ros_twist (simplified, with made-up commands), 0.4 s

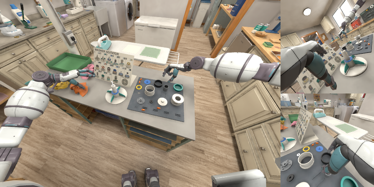R 707 -295 158, -11 44 -89, 97 26 1, 38, tips 21 18 153, 22 98 155, 9 54 93. L 717 345 175, 23 -55 -80, -31 74 -60, 119, tips 21 14 152, 30 -130 154, 6 -130 154. Base. Head -6 52. Camera 147 -9 702, 61 -7 -79, -11 -99 0

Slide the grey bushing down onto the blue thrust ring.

right_twist: {linear: {x: 0.004, y: -0.115, z: -0.071}, angular: {x: 0.00, y: -0.01, z: -0.01}}
right_gripper: {position: 0.039}
right_thumb: {thumb_x: 0.000, thumb_y: 0.000, thumb_z: 0.000}
right_index: {index_x: 0.000, index_y: 0.000, index_z: 0.000}
right_middle: {middle_x: 0.000, middle_y: 0.000, middle_z: 0.000}
left_twist: {linear: {x: 0.000, y: 0.000, z: 0.000}, angular: {x: 0.00, y: 0.00, z: 0.00}}
left_gripper: {position: 0.119}
left_thumb: {thumb_x: 0.000, thumb_y: 0.000, thumb_z: 0.000}
left_index: {index_x: 0.000, index_y: 0.000, index_z: 0.000}
left_middle: {middle_x: 0.000, middle_y: 0.000, middle_z: 0.000}
cmd_vel: {linear: {x: 0.000, y: 0.000}, angular: {z: 0.000}}
head: {pan: 0.00, tilt: 0.00}
